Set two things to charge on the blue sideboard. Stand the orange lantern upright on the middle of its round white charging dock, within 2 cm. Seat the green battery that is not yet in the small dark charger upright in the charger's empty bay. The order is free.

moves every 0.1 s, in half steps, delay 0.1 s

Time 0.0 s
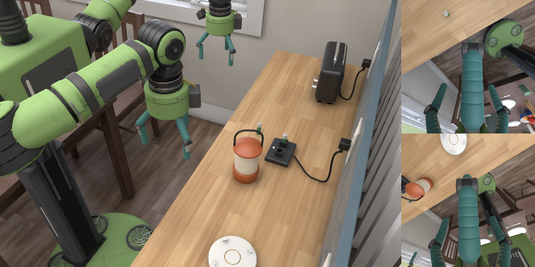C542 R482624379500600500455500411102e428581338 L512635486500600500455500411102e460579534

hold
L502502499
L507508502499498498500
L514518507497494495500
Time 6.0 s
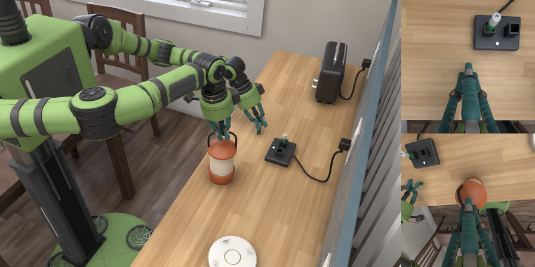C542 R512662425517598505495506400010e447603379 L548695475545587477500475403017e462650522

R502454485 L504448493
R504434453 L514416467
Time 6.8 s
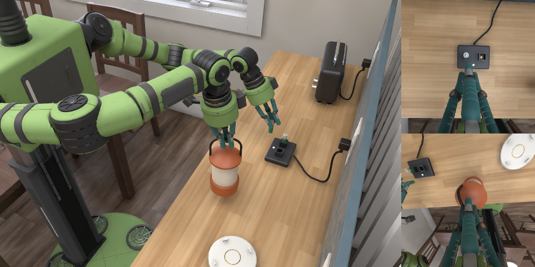C542 R513649402517598505495506400010e444597362 L556679456544587478500475403017e475648507

R504492367 L521514439
R504494365 L512514466
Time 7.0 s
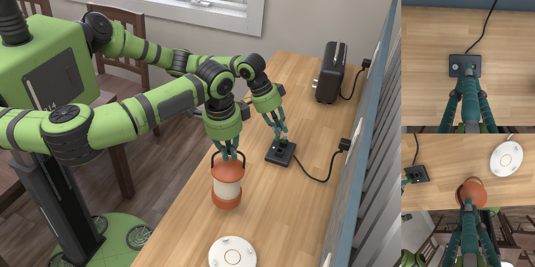C542 R514649391517598506495506400010e442597356 L559679447544587478500475403017e479648499

R504496367 L504510484499500498500
R504502375
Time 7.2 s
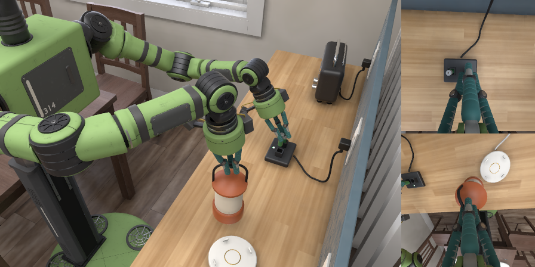C542 R514648379517598506495506400010e440597350 L560680443544587478500475403017e480648495

R505504387
R504512412
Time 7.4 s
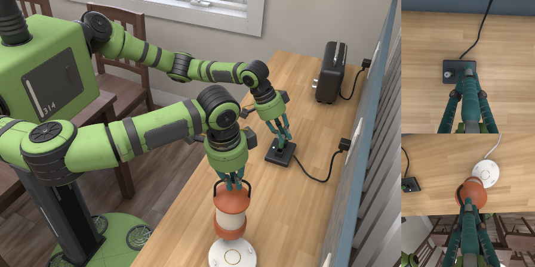C542 R515648367517598506495506400010e438598346 L561681442545587478500475403017e480648495

R502516437
R501514465
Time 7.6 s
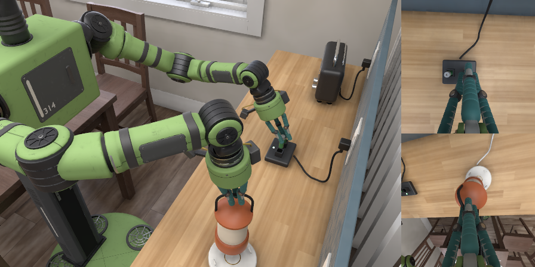C542 R515649359517598506495506400010e437599344 L561681442545587478499475403017e480648495

R500506484
hold
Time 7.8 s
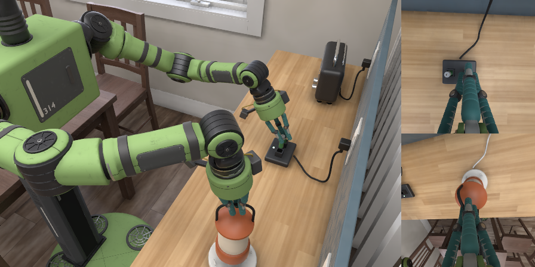C542 R515651355517598505495506400010e437600343 L561681442545587477500475403017e480648495

hold
hold
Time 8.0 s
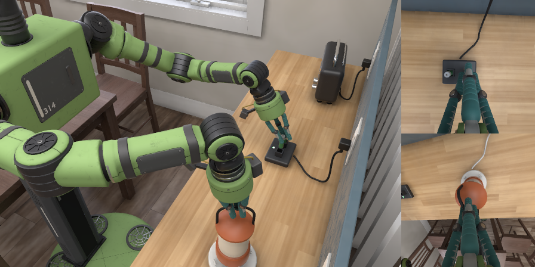C542 R516651354517598505495506400010e437600343 L561681443545587477500475403017e480648495

hold
R501512502 L501506502
R501526502 L499512502498500501500
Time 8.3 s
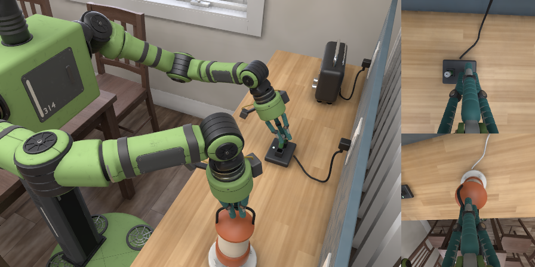C542 R516651354517598505495506400010e437600343 L561681443545587477500475403017e480648495

R501534502 L499516502
R501528502 L499514502
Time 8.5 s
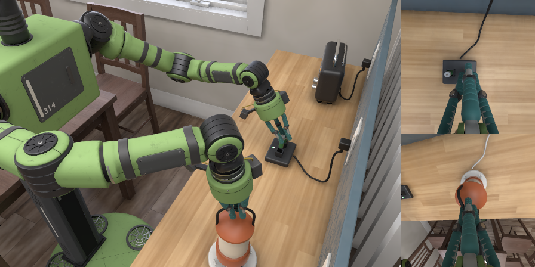C542 R516653354517598505495506400010e437601343 L561682443545587477500475403017e480649495

R498520501 L501512502
R498514501 L498514501
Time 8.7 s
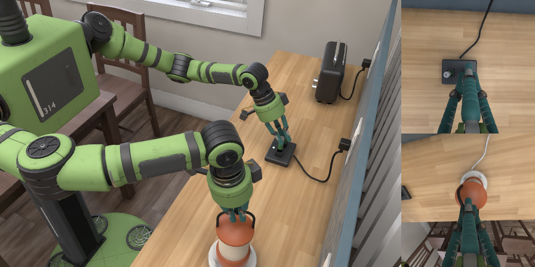C542 R516656354517598505495506400010e437602343 L561683443544587477500474403017e479649495

L498518501
R500504500 L498522501
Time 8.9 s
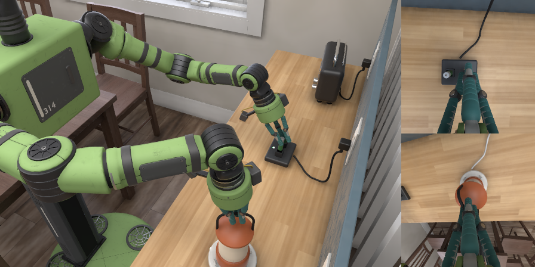C542 R516658354517598505495506400010e437603343 L561684443544586477500474403017e479649495

L500526500
L502530499
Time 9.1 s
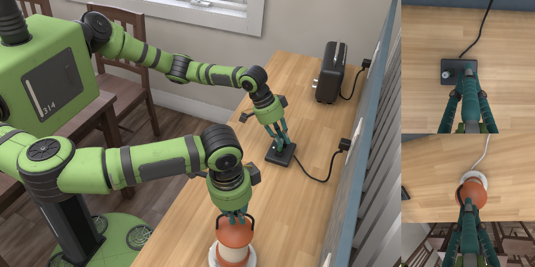C542 R516658354517598505495506400010e437603343 L560686443545586477500474403017e479650495

L500536500501500502500
L500538500
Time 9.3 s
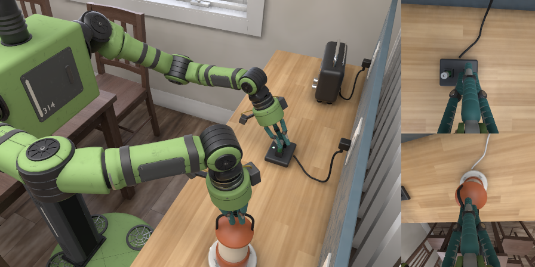C542 R515658354517598505495506400010e437603343 L560687443545586476499474403017e478651495

L500534500
hold
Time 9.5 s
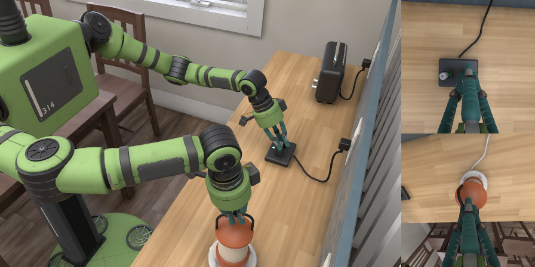C542 R515658354517598505495506400010e437603343 L560690443545586476500474403016e478651495

hold
hold
